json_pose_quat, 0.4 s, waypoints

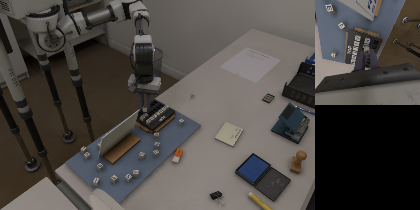R 679 53 842, 0 0 -100, -91 -41 0, 15. Camera 1153 -535 1494, -44 62 -65, 81 58 1
{"arm": {"position": [0.679, 0.053, 0.842], "rotation": [0.002, 0.838, -0.545, 0.002], "gripper": 0.015}}

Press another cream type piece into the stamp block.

{"arm": {"position": [0.689, 0.069, 0.835], "rotation": [0.003, 0.685, -0.729, 0.002], "gripper": 0.000}}
